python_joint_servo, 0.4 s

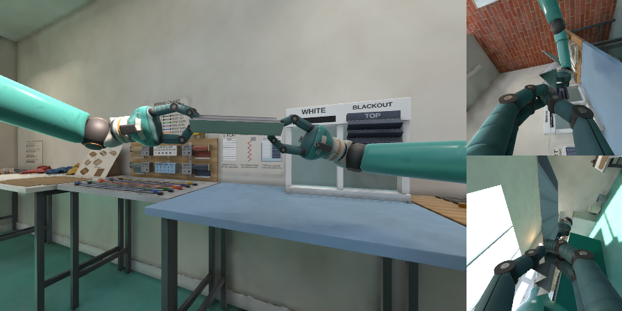R joints 83 49 -42 56 -6 77 -108, 622 -99 1049, -9 95 31, 23 32 -92, 0, tips 0 -5 145, 12 7 146, -12 7 146. L joints 110 69 -95 78 29 66 51, 584 82 1061, -5 -99 12, 26 -13 -96, 0, tips 0 2 143, 12 -1 145, -12 -3 145. Torso joints 386. Base. Head 0 0. Camera 186 0 983, 100 0 0, 0 -100 0
right.servo_j([1.442, 0.860, -0.735, 0.980, -0.099, 1.345, -1.888])
right.gripper.move(0.000)
right.move_thumb(0.000, -0.005, 0.145)
right.move_index(0.012, 0.007, 0.146)
right.move_middle(-0.012, 0.007, 0.146)
left.servo_j([1.917, 1.201, -1.657, 1.368, 0.499, 1.145, 0.898])
left.gripper.move(0.000)
left.move_thumb(0.000, 0.002, 0.143)
left.move_index(0.012, -0.001, 0.145)
left.move_middle(-0.012, -0.003, 0.145)
torso.move(0.386)
base.move(0.000, 0.000, 0.000)
head.move(-0.001, 0.001)

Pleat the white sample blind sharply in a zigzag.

right.servo_j([1.551, 0.821, -0.664, 0.864, -0.302, 1.561, -2.514])
right.move_thumb(0.000, 0.026, 0.122)
right.move_index(0.012, -0.020, 0.131)
right.move_middle(-0.012, -0.016, 0.133)
left.servo_j([1.933, 1.217, -1.667, 1.394, 0.514, 1.146, 0.966])
left.move_thumb(0.000, -0.016, 0.131)
left.move_index(0.012, 0.015, 0.136)
left.move_middle(-0.012, 0.012, 0.137)
